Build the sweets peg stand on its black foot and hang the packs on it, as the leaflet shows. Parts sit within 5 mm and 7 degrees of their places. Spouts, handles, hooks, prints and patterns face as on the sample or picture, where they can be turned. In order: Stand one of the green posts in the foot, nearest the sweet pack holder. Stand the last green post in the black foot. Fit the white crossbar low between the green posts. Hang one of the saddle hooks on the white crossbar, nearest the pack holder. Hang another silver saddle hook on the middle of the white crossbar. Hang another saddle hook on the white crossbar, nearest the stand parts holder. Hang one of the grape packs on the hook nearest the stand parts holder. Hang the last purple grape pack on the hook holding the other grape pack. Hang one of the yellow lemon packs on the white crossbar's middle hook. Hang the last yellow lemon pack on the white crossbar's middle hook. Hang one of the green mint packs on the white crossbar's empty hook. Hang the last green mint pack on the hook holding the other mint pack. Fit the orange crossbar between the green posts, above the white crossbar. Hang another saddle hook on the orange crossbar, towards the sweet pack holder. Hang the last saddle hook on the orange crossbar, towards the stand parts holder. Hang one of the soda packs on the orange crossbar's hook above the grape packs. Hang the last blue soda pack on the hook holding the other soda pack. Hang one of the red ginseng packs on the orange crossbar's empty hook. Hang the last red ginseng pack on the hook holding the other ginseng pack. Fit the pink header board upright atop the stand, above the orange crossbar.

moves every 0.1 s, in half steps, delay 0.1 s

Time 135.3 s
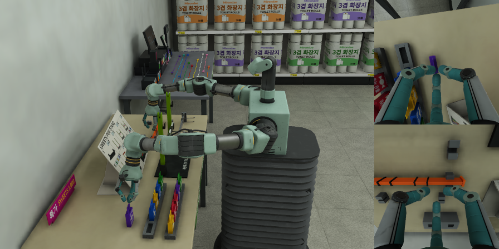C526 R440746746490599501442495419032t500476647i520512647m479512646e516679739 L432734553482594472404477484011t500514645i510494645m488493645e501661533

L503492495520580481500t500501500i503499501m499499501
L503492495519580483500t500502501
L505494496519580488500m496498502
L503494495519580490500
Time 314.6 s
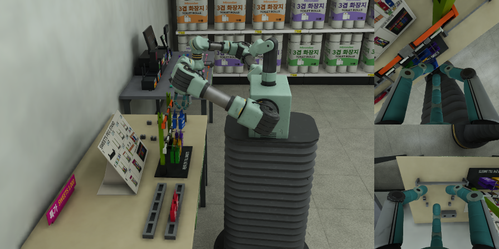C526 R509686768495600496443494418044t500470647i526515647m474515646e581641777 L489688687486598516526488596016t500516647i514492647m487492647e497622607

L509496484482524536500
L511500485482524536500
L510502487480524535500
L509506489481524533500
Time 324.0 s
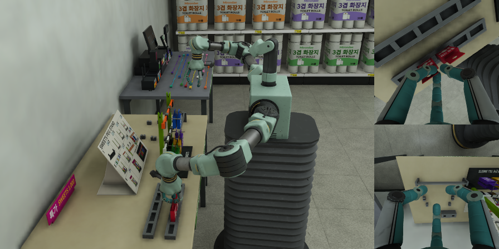C526 R509686768495600496443494418044t500470647i526515647m474515646e581641777 L479738556503595531509469595006t500516647i507496647m492496647e533659501

L490456501
L472450505
L449450508
L443452523
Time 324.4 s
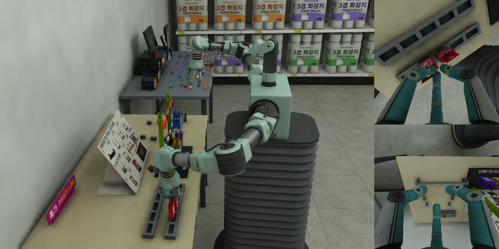C526 R509686768495600496443494418044t500470647i526515647m474515646e581641777 L475731557503595531509469595006t500516647i507496647m492496647e531656502

L454452543
L478448570497500501500
L495440592
L510436607
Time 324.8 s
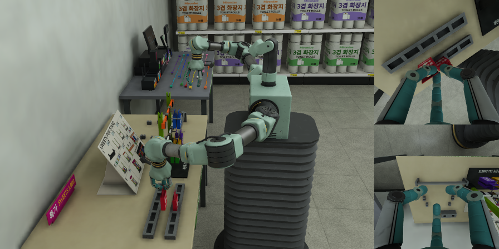C526 R508686768495600496443494418044t500470647i526515647m474515646e581641777 L469723566503595530509470595006t500516647i507496647m492496647e523652507

L517434614497500501500
L523436617
L524438618497500501500e447452560
L529440618e446454566
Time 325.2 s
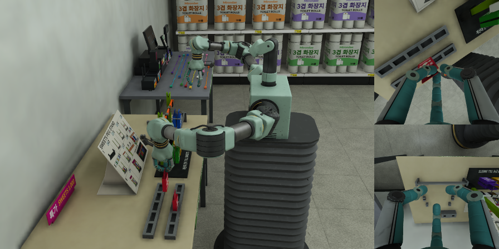C526 R509686768495600496443494418044t500470647i526515647m474515646e581641777 L471713585502596528509472595006t500516647i507496647m492496647e515646515

L532442617497500501500
L536444618
L536446618497500501500
L538446619498500499500
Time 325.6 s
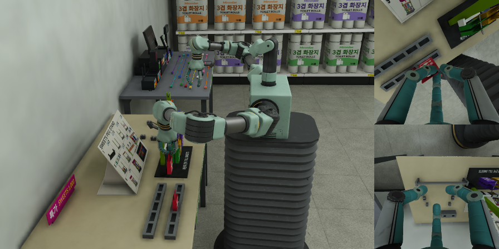C526 R509686768495600496443494418044t500470647i526515647m474515646e581641777 L475705603502596527509473596006t500516647i507496647m492496647e508640524

L538448619498500499500
L540452618498500499500
L540454618497500501500e463454608
L542458619497500501500
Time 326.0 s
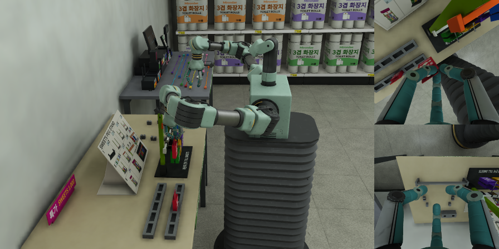C526 R509686768495600496443494418044t500470647i526515647m474515646e581641777 L481697623502597525509475596006t500516647i507496647m492496647e500633539

L541460621497500501500
L543466622
L542472623497500501500
L539484617
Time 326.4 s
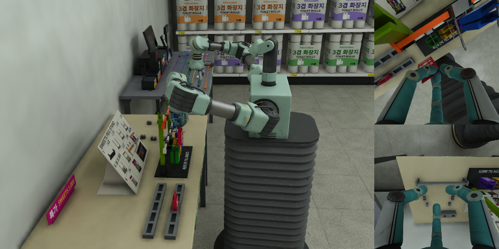C526 R509686768495600496443494418044t500470647i526515647m474515646e581641777 L488690646502597523509477597006t500516647i507496647m492496647e494625563

L532496609
L524506586500500500500
L516510560500500500500
L508508535
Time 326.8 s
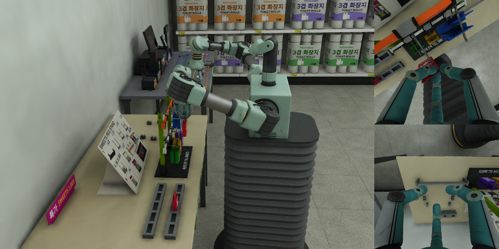C526 R509686768495600496443494418044t500470647i526515647m474515646e581641777 L492690663502598521509478597006t500516647i507496647m492496647e493624580

L505504515
hold
hold
hold
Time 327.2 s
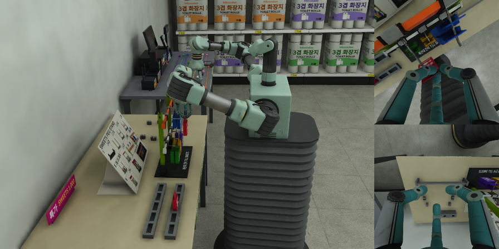C526 R509686768495600496443494418044t500470647i526515647m474515646e581641777 L493691665502598522509478597006t500516647i507496647m492496647e492624582

hold
hold
L502498497
L501498494
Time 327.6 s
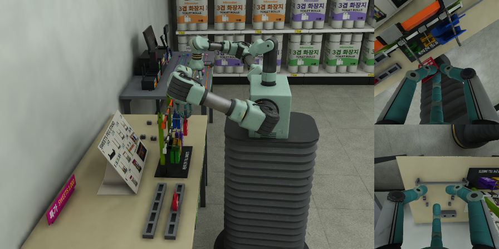C526 R509686768495600496443494418044t500470647i526515647m474515646e581641777 L493691665502598522509478597006t500516647i507496647m492496647e492624582

hold
hold
hold
hold
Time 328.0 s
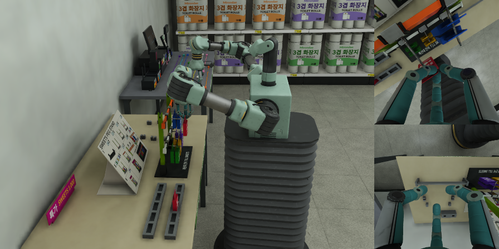C526 R509686768495600496443494418044t500470647i526515647m474515646e581641777 L493691665502598522509478597006t500516647i507496647m492496647e492624582

L497498498503500499500
L489498498507500500500
L482498499
L478498499507502500500
L477498500
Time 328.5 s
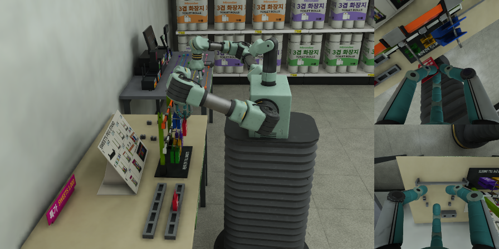C526 R509686768495600496443494418044t500470647i526515647m474515646e581641777 L491691665502597525509475596006t500516647i507496647m492496647e492626580

L477500500
L478500501
L479502500
L484506500
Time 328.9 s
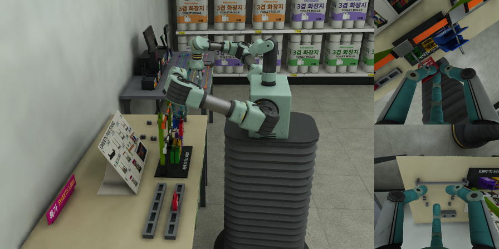C526 R509686768495600496443494418044t500470647i526515647m474515646e581641777 L486692665503597526510474596006t500516647i507496647m492496647e491627580

L489508498
L495506497
hold
Li500500499m501500499
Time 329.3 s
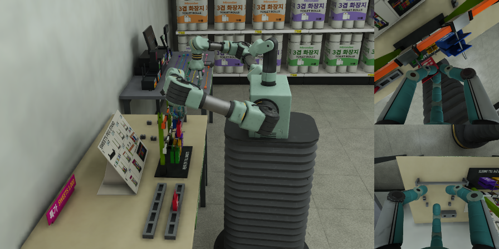C526 R509686768495600496443494418044t500470647i526515647m474515646e581641777 L484693666503597526510474596006t500516647i507496647m492496647e491628580

Li501500499
Li501499499
hold
Li498499500
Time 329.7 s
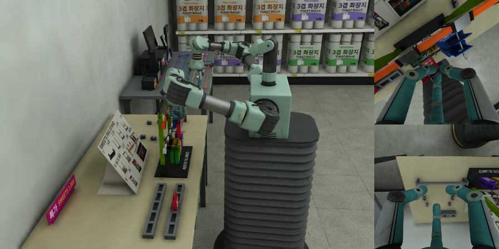C526 R509686768495600496443494418044t500470647i526515647m474515646e581641777 L484693665503597526510474596007t500516647i508496646m492497646e491628580

Li497499501
Li495499500
Li495498500
Li495498499
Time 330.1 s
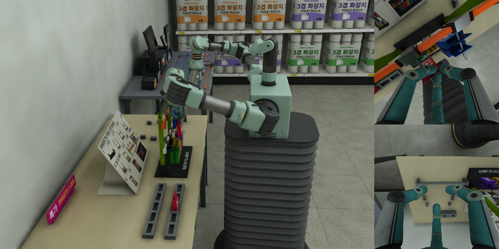C526 R509686768495600496443494418044t500470647i526515647m474515646e581641777 L484693665503597526510474596006t500516647i507496647m492497646e491628580

Li498499499m501500499
Li501500500m501500500
Lt500502500i502500500m499499500
Lt500503500i503498500m498498500
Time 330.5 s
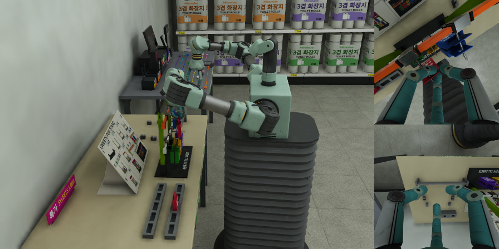C526 R509686768495600496443494418044t500470647i526515647m474515646e581641777 L484693665503597526510474596007t500516647i507496647m491497647e491628580

L503494499i503498500m497498500
L503486502t500499500i503498500m498498500
L504476505499502506500i503498501
L507468504494506518500t500498500i502498500m499498500
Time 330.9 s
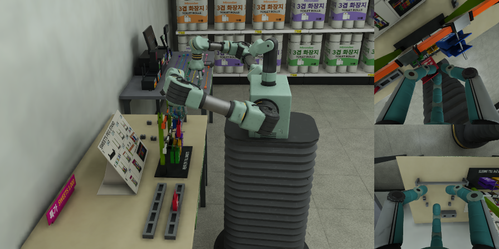C526 R509686768495600496443494418044t500470647i526515647m474515646e581641777 L484692666503597526510474596012t500518647i510495647m489496646e491628581

L509470501488512528500i504497500m497497500
L512478495484516535500t500499500
L510488490483516537500m498498500
L509492489484516539500
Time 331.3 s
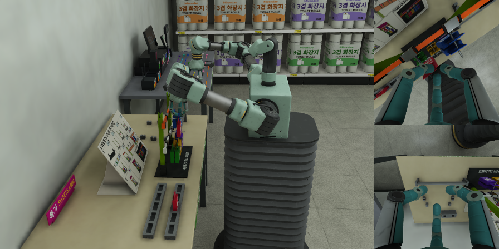C526 R509686768495600496443494418044t500470647i526515647m474515646e581641777 L485688666490598520519483597016t500517647i513492647m486493646e495619585

L508494486484516539500
L510494487484518539500
L510496487482518538500
L509498489482516538500
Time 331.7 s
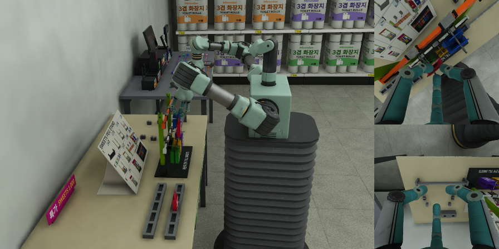C526 R509686768495600496443494418044t500470647i526515647m474515646e581641777 L486688664472595513529496595016t500516647i514492647m486492646e499613588

L509500489482516538500
L510504490484516539500e539462548
L510506490484516539500
L510508490484518539500
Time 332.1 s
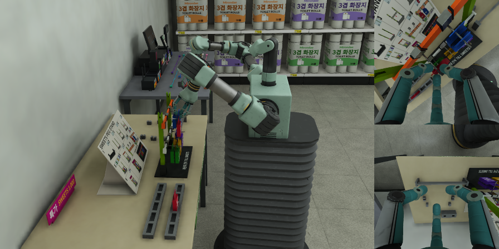C526 R509686768495600496443494418044t500470647i526515647m474515646e581641777 L486688663450586507538515591016t500516647i514492647m486492646e506604597

L509510492484516535500
L507512492487514530500
L499512495490508522500
L490512497
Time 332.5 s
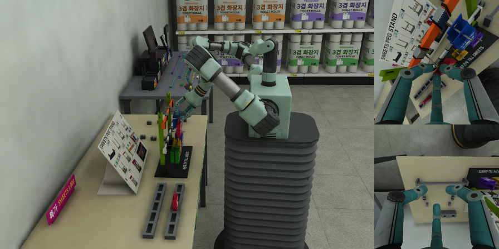C526 R509686768495600496443494418044t500470647i526515647m474515646e581641777 L487690662435576505542531585016t500516647i514492647m486492646e512601605

L480510498497502505500
L475504499
L472500500
L472496500
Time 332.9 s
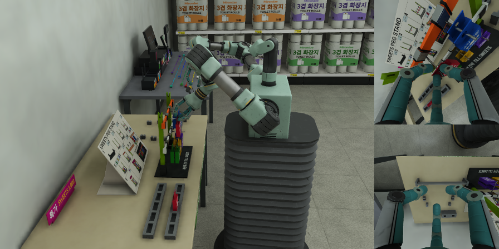C526 R509686768495600496443494418044t500470647i526515647m474515646e581641777 L484691662432573504542534584016t500516647i514492647m486492646e511603606

L479496500
hold
L497498498
hold
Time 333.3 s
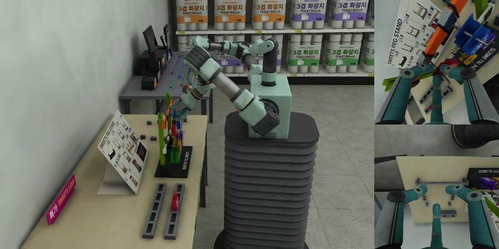C526 R509686768495600496443494418044t500470647i526515647m474515646e581641777 L480691662432573504542534584016t500516647i514492647m486492646e510603605

hold
hold
hold
L496496495
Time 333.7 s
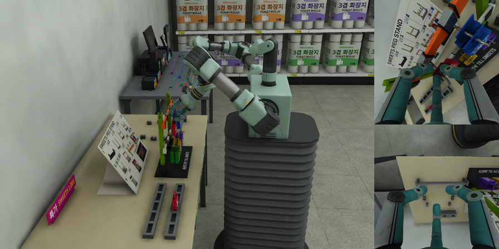C526 R509686768495600496443494418044t500470647i526515647m474515646e581641777 L480691662432573504542534584016t500516647i514492647m486492646e510603605

L490494494
hold
hold
L507492495
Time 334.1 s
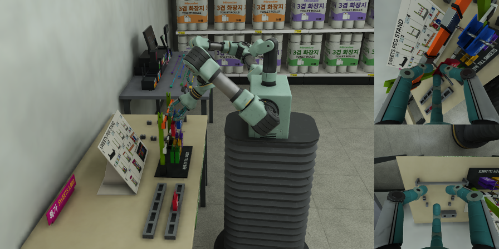C526 R509686768495600496443494418044t500470647i526515647m474515646e581641777 L478691662432573504542534584016t500516647i514492647m486492646e509603604

L519484495
L529468489
L535456479502498497500
L525464452506494490500
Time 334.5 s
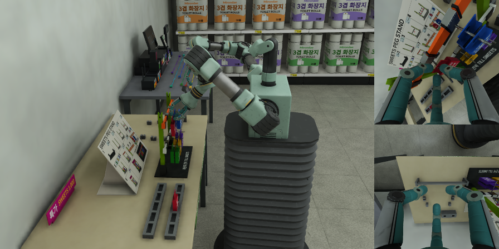C526 R509686768495600496443494418044t500470647i526515647m474515646e581641777 L481688661432573504542534584016t500516647i514492647m486492646e512600603

L513484422511492481500
L501512394514488471500
L495530377516486468500
L493544371517486463500
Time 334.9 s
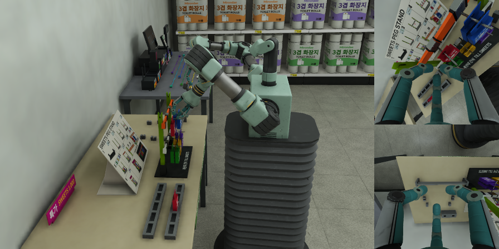C526 R509686768495600496443494418044t500470647i526515647m474515646e580641777 L484686649440580506541524588016t500516647i514492647m486492646e508601583

L496552371517486463500
L496560375517486463500e479570340
L497566378517486466500
L496568380516486468500
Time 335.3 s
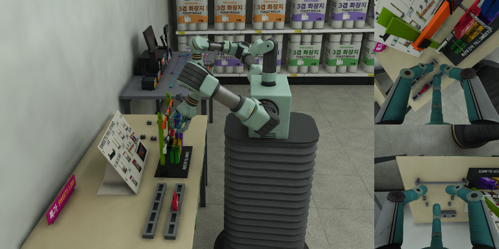C526 R509686768495600496443494418044t500470647i526515647m474515646e581641777 L483696628458590510537507593016t500516647i514492647m486492646e504612556

L496572380516486468500
L493574380515486467500
L495576381515486467500e536606361
L495576381515486467500e546610372
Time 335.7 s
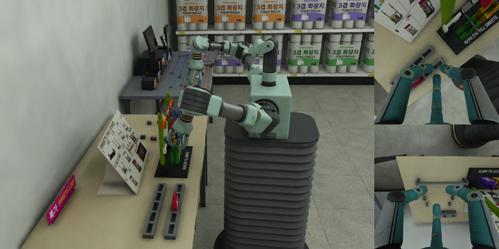C526 R509686768495600496443494418044t500470647i526515647m474515646e581641777 L483708608474595517529491595016t500516647i514492647m486492646e508627531

L496576382515488470500e556614382
L495576381515488470500e564604396
L495574384514488471500e568600410
L495566389513488473500e560584433
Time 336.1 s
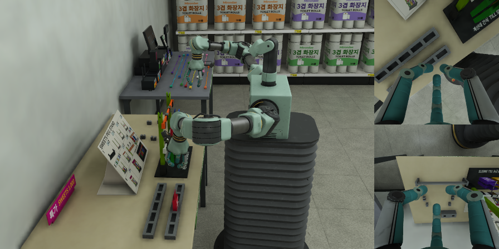C526 R509686768495600496443494418044t500470647i526515647m474515646e581641777 L482721589490597524519478596016t500516647i514492647m486492646e519646512

L497556401511490476500
L498540423508492482500
L499528449
L500514472501498494500
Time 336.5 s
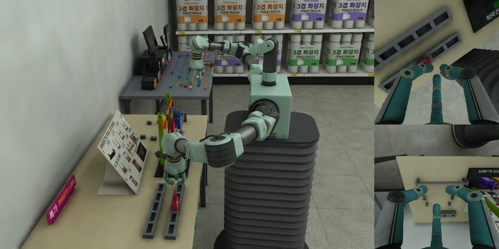C526 R509686768495600496443494418044t500470647i526515647m474515646e581641777 L482730573501595531510469595016t500516647i514492647m486492646e527654505

hold
hold
hold
hold
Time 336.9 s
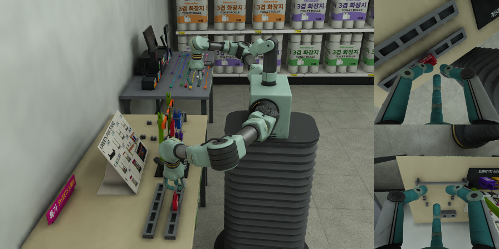C526 R509686768495600496443494418044t500470647i526515647m474515646e581641777 L482732571503595531509469595016t500516647i514492647m486492646e527655504

hold
hold
L502496501
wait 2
L500504504
L498512508
L496524511
L496532511
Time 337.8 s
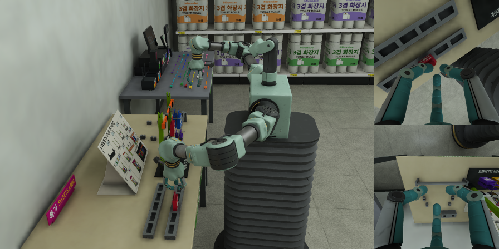C526 R509686768495600496443494418044t500470647i526515647m474515646e581641777 L481733572503595531509469595016t500516647i514492647m486492646e525655505

L498532508
L500526504
L502514501
hold
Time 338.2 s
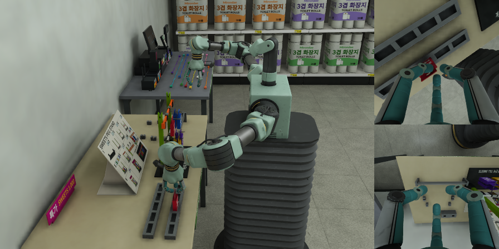C526 R509686768495600496443494418044t500470647i526515647m474515646e581641777 L481738574503595531509469595016t500516647i514492647m486492646e523656507

hold
hold
Li497502500m503501500
hold
Li497502500m503501500
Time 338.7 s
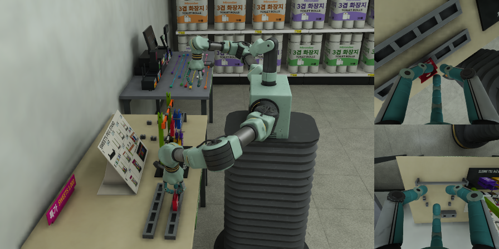C526 R509686768495600496443494418044t500470647i526515647m474515646e581641777 L481739574503595531509469595015t500516647i513492647m487493647e523657507

Li497502500m503502500
Li497502500m503502500
Li496502500m503502500
Lm503502500
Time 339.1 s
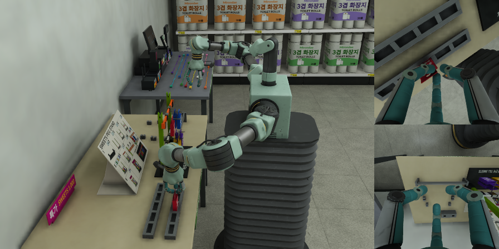C526 R509686768495600496443494418044t500470647i526515647m474515646e581641777 L481739574503595531509469595010t500516647i510495647m490495647e523657507

hold
Li498501499
Li497501498m503501499
Lm504501499
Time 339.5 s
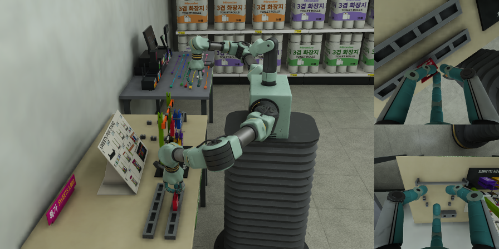C526 R509686768495600496443494418044t500470647i526515647m474515646e581641777 L481739574503595531509469595007t500516647i508496647m492496647e523657507

Li496501498m505501499
Li496501498m505501498
Li495501498m505501498
L503492499m505500498
L503482499
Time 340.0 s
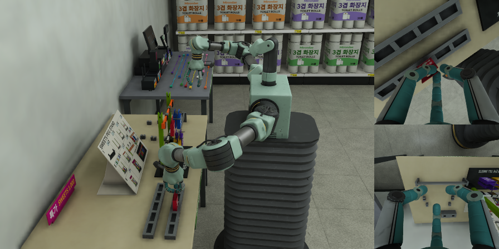C526 R509686768495600496443494418044t500470647i526515647m474515646e581641777 L481739574503595531509469595006t500516647i508496647m493496647e523657507

L503464502
L503444506
L508428526
L516424553e478464522
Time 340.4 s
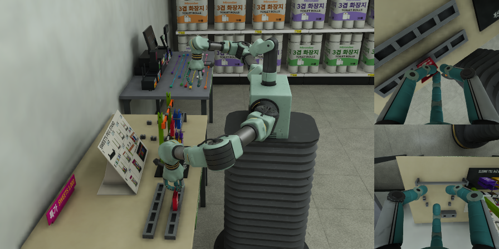C526 R509686768495600496443494418044t500470647i526515647m474515646e581641777 L481733574503595531509469595006t500516647i508496647m493496647e524654506

L525424581497500501500e459456539
L528426599e447450552
L529426609496500500500
L530426612496500500500
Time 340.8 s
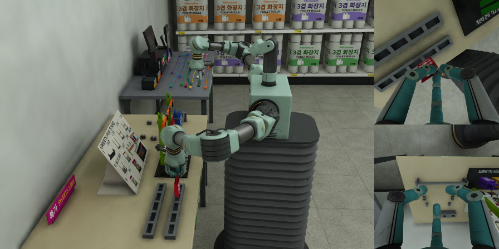C526 R509686768495600496443494418044t500470647i526515647m474515646e581641777 L484721587502596530509470595006t500516647i508496647m493496647e517647513

L529428614
L526428614497500501500
L526432614497500501500e441442598
L524434618497500501500e445440607
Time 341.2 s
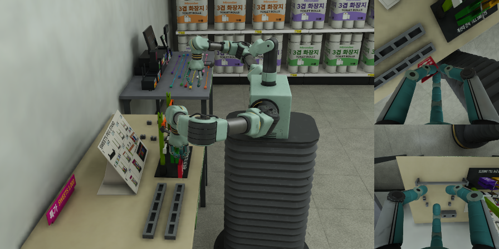C526 R509686768495600496443494418044t500470647i526515647m474515646e581641777 L488709607503596527509473596006t500516647i508496647m493496647e507637527

L523436620497500501500
L522440621497500501500
L520444622497500501500
L517448623
